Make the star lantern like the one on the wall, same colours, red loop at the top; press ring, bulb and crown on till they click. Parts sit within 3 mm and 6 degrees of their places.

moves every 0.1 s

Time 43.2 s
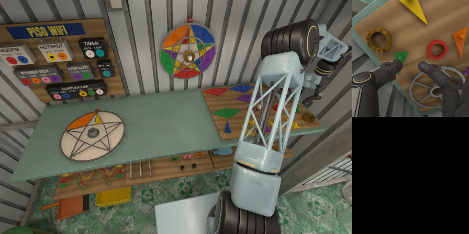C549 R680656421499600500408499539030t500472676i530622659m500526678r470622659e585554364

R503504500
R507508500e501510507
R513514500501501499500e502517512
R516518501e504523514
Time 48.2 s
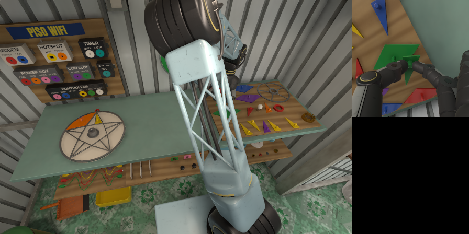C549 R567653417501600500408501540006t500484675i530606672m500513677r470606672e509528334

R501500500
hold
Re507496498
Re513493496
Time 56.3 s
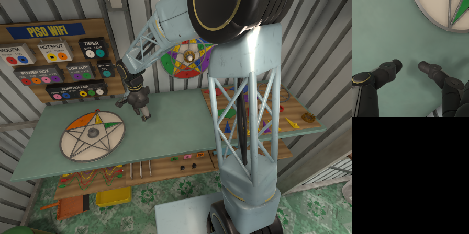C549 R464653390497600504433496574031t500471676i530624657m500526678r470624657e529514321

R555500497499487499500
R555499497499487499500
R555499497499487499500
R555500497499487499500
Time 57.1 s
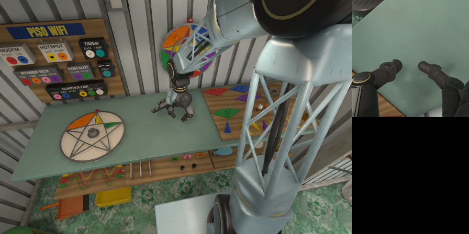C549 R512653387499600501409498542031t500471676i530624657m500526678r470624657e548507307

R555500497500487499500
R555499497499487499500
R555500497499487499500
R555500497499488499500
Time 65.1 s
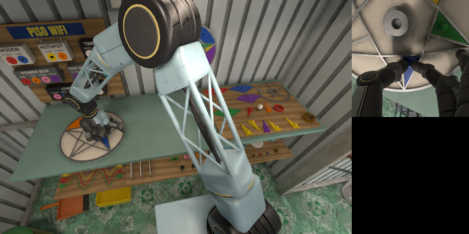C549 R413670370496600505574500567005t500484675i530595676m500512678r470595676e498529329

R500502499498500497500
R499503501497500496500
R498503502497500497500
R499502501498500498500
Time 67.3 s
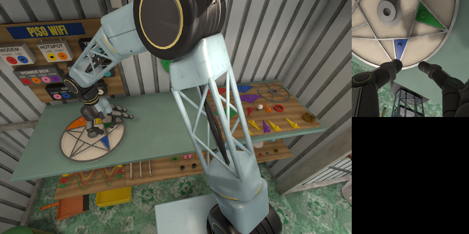C549 R425654371500600501575499566031t500472676i530624658m500526678r470624658e509521323

R555496505499504500500
R555499505499505499500i500502498r500502498
R555499506500506499500i500504496r500504496
R555500505500506499500
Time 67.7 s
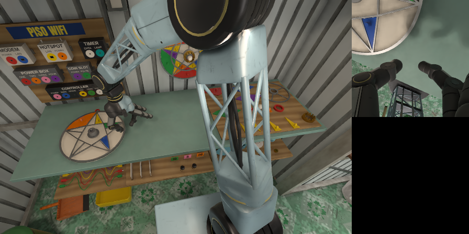C549 R448653373500600501580500560031t500472676i530622660m500526678r470622660e522514317

R556500505500506499500
R555500505500506500500
R555499505500506500500
R555499505499507499500
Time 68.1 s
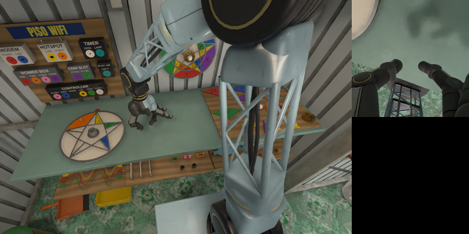C549 R472653375499600501585500553031t500472676i530622660m500526678r470622660e532509309

R555500506499507499500r500505496
R555500506500506499500
R555500505500506499500r500503497
R555500505500507499500i500505496
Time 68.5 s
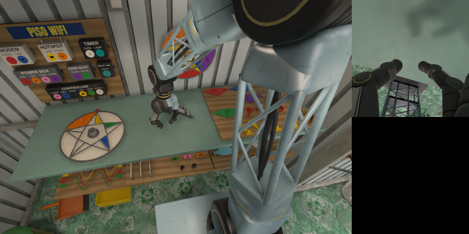C549 R496653378500600500590500544031t500472676i530622660m500526678r470625656e539506303

R555500505500507499500r500499501
R555499505500506500500i500503497
R555500505500506500500
R555500505500506499500i500499501
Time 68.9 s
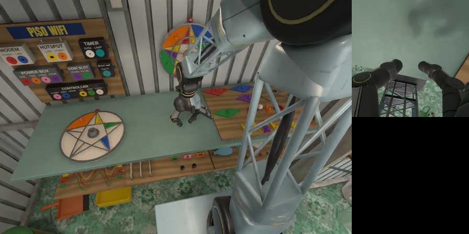C549 R520653380499600500593501536031t500472676i530625656m500526678r470625657e545505298

R555500504500507499500
R555500503500507499500
R555500503500506499500
R555500502500506499500
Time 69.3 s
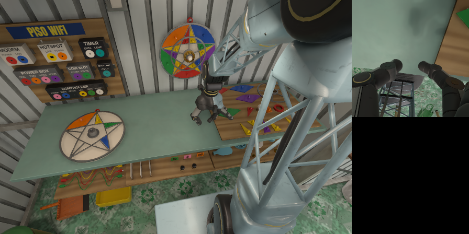C549 R544653381499600500596501526031t500472676i530624657m500526678r470624657e549504297

R555500500500506499500
R555500499500506499500
R555500499500506499500e515501503
R555500499500505499500e515501505
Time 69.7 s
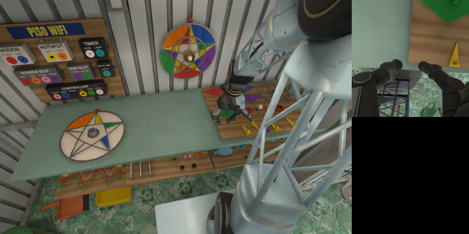C549 R567653381500600500598500518031t500472676i530624657m500526678r470624657e554505297

R558500499500505499500e511502508
R557502498500504500500e509504510
R553505499e509505514
R548513499500501499500e510507520
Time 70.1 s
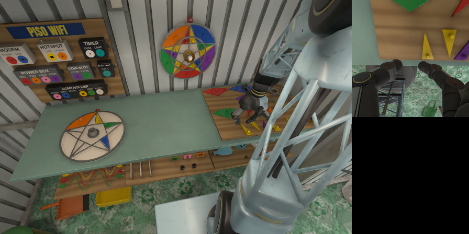C549 R592654380499600500599501512031t500472676i530624657m500526678r470624657e559506302

R539520499e510508525
R522523499e507508523
R507520500
R499512500
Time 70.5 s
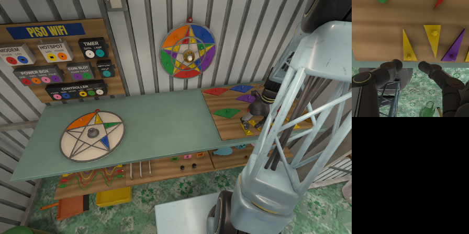C549 R602663380499600500599501512031t500472676i530624657m500526678r470624657e563509311

hold
hold
hold
R499506501t500502500m500498500
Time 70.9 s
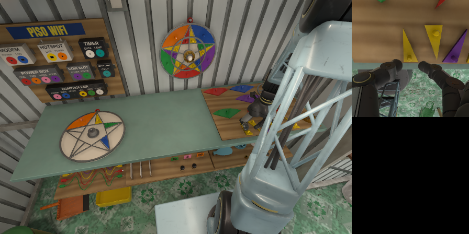C549 R602664380500600500599500512031t500472676i530624657m500526678r470624657e563510311

R498511502t500505500m500495500
R498514502
R499513500t500505500m500495500
R500510500t500505500m500495500
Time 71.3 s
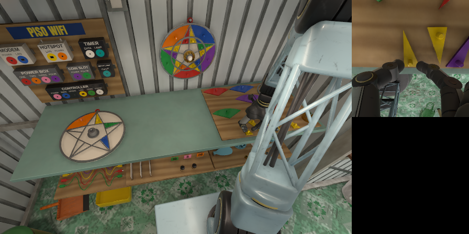C549 R602669380500600500599500512022t500476676i530624657m500521678r470624657e564511316

R500506500t500505500m500495500
Rt500505500m500495500
Rt500505500m500495500
R500500500t500505500m500495500
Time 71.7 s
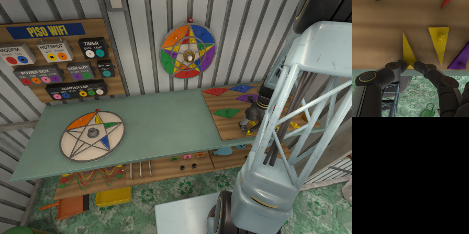C549 R602670380500600500599500512010t500482676i530624657m500516678r470624657e564512317

Rt500505500m500495500
Rt500505498i500498501m500492497r500498501
Rt500510495i500495505m500484492r500495505
Rt500514493i500493506m500477488r500493506
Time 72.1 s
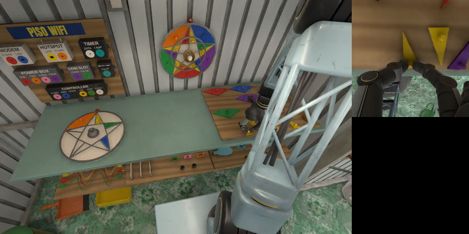C549 R602670380500600500599500512006t500484676i530621660m500513678r470621660e564512317

Ri500492506r500492506
R500498500t500515494i500492506m500478490r500492506
R500491500i500492506r500492506
R499481500i500492505r500492505
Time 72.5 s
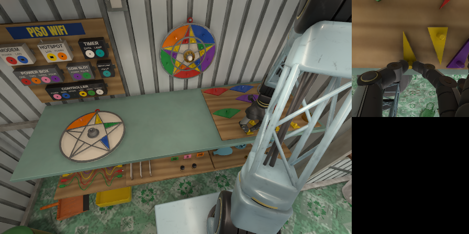C549 R602668380500600500599500512005t500484675i530612667m500513678r470612667e564511316

R493468500i500492505r500492505
R484461501499499500500i500492505r500492505
R467467502499496500500i500492505r500492505
R453480503500493500500
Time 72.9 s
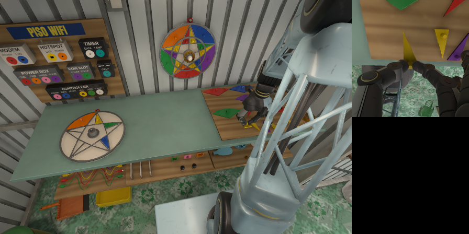C549 R591654381500600500599500516005t500485675i530602673m500513678r470602673e558507304

R444492502500490500500
R443497502500487500500
R443500503500484501500
R443500503500481501500
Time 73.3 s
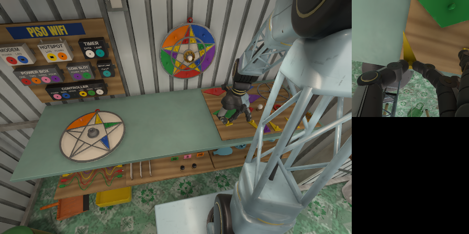C549 R567653382501600501593499536005t500485675i530600675m500513678r470600675e552505299

R443500502500479500500
R443500501500478500500
R444500500501477501500
R444500498501477501500
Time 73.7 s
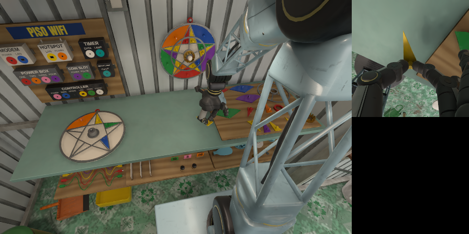C549 R542653382501600502576498565005t500485675i530600675m500513678r470600675e548505297

R443500497500477500500
R443500496500477500500
R444500495500477501500
R444500493500477501500
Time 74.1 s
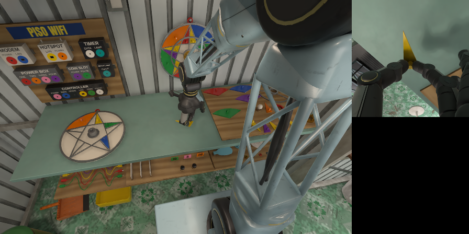C549 R518653381501600502549497587005t500485675i530600675m500513678r470600675e543505298

R444500493500477500500
R444500493501477500500
R444500493501477500500
R444500493500477500500
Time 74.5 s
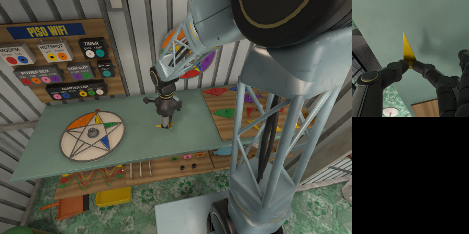C549 R493653378502600503517496599005t500485675i530600675m500513678r470600675e537506301

R443500493500477500500
R444500493500477500500e487507517
R444500493500477500500
R444500493500477500500
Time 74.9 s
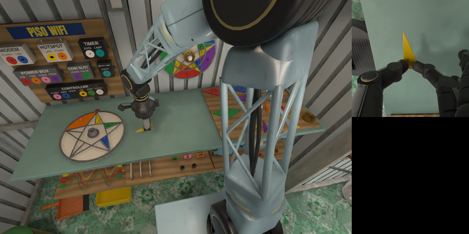C549 R469653375502600504482496598005t500485675i530600675m500513678r470600675e531509308

R443500493500477500500
R444500493500477500500
R444500493500477500500
R444500493501477499500
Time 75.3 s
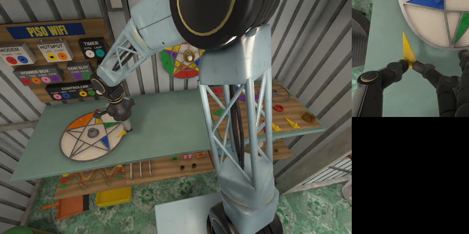C549 R444653372502600505449497586005t500485675i530600675m500513678r470599675e521514316

R444500493501477499500
R444500493500477500500
R444500493500478500500
R444500494500480499500
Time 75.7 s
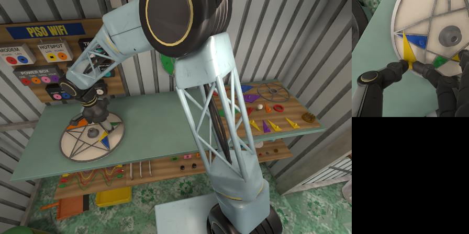C549 R420653369502600506423498564005t500485675i530599675m500513678r470599675e509521324

R443500493500483499500
R444500493501487500500
R444502493501490501500e470527518
R446506493500492501500e471533525
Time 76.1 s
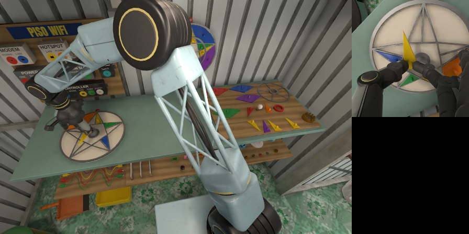C549 R395653366502600506412499548005t500485675i530599675m500513678r470599675e495532331

R454518496e473536527
R464527495501498501500e476535524
R480528497e485525516
R494523499500500501500
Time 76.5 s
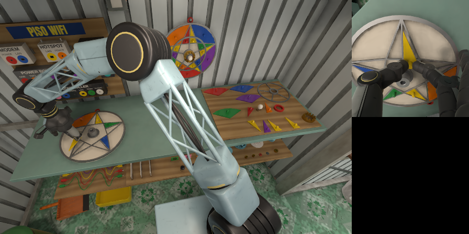C549 R383664364502600507411499546005t500485675i530599675m500513678r470599675e485546340

R501512500
hold
R501500500
hold
hold
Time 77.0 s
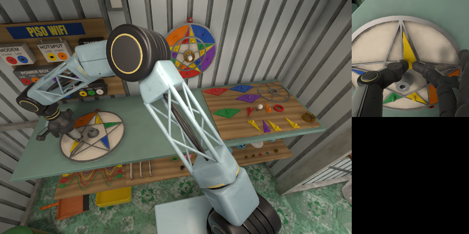C549 R383666364502600506411499546005t500485675i530599675m500513678r470599675e484547341

hold
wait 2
R500504499500500499500e499503503
R500507498e497507506
R500509499500500499500e498507505
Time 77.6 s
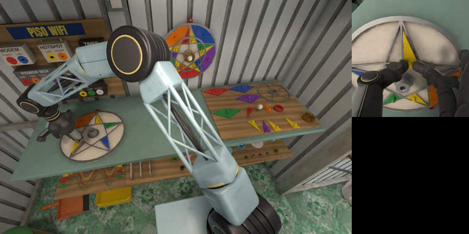C549 R383668364503600506411499546005t500485675i530599675m500513678r470599675e484549342

R500507499
R500505499
R500503499
R500501498
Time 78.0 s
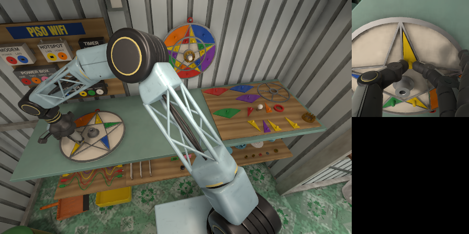C549 R383670363503600506411500546005t500485675i530599675m500513678r470599675e483550343

R500501496
R500501497499500501500
R501502500497500502500
R501503502496500502500
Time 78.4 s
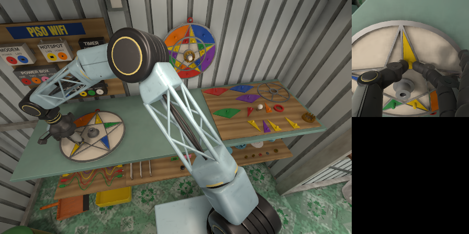C549 R382671363502600505411499546005t500485675i530599675m500513678r470599675e484550344

R501503502496500502500
hold
R501500501499500501500
hold
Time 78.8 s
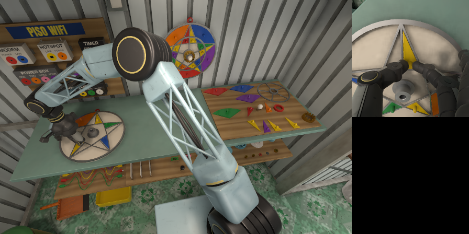C549 R383672363500600501411499546005t500485675i530599675m500513678r470599675e485551346

hold
Rt500511496m500483493
R500501499t500504499m500494498
R500500500t500499500m500501500
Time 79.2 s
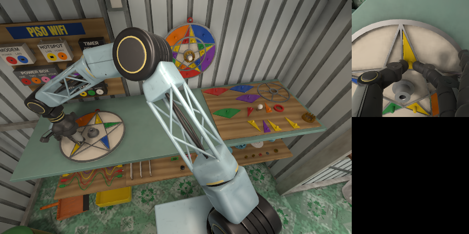C549 R382672363500600501411499546007t500484676i530599675m500514678r470599675e485551346

hold
Rt500499500
R501499500t500499500m500500499
R500498500t500497500m500502500
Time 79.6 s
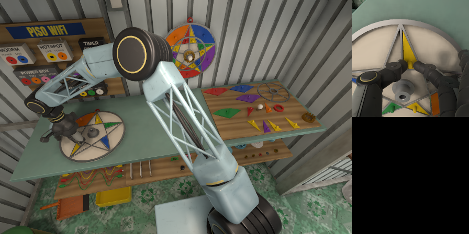C549 R383671363500600501411499546010t500482676i530599675m500516678r470599675e485551346

R500495500t500492500i500508495m500507500r500508495
R500488500t500489500i500515491m500510500r500515491
R502478500t500491500i500519487r500519487
R509466501t500495500
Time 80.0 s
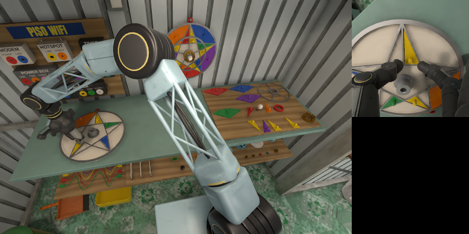C549 R383665363499600501411499546029t500473676i530616665m500525678r470616665e487549345

R519459502i500509492r500509492
R539466505500499500500i500510492r500510492e537471496
R556480507500498500500
R566492509499498499500i500508493r500508493
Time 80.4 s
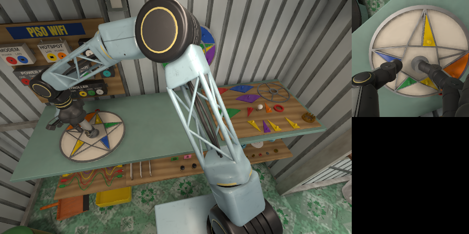C549 R402653365499600502410498544031t500472676i530622659m500526678r470622659e502536342

R568497508499497499500i500504496r500504496
R568500508499496499500i500502498r500502498e548476491
R568500508499496499500e547478490
R566500508500496499500e544480487
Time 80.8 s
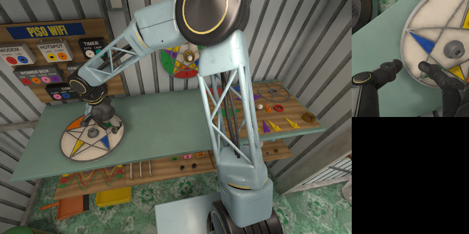C549 R431653369499600501408499539031t500472676i530625657m500526678r470625657e523525337

R564500508500496499500
R564501508499496499500
R564501508499495499500e526479469
R564500508499495499500e518478461
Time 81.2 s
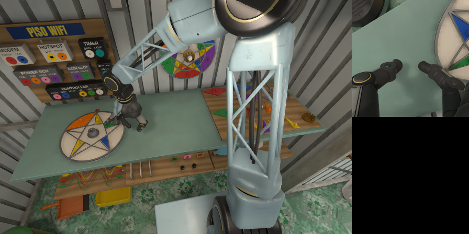C549 R458653372499600501405499532031t500472676i530625657m500526678r470625657e538516327

R563499507500496499500e519482465
R565500509500496499500e517486468
R566500509499495499500e516488470
R565499508499495499500e517490474
